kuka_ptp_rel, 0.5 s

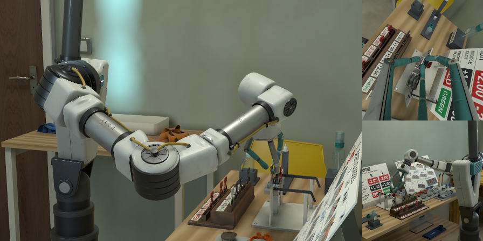R joints 67 38 -51 97 -94 79 -123, 581 12 935, 13 59 -80, 99 -16 5, 18, tips 0 -15 199, 13 8 200, -13 8 200. Torso joints 280. Camera 579 -1544 1348, -16 97 -18, 99 16 0

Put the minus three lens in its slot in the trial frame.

PTP_REL {A1 0.98, A2 1.58, A3 1.10, A4 1.38, A5 1.70, A6 1.52, A7 0.58}
GRIP(17.5)
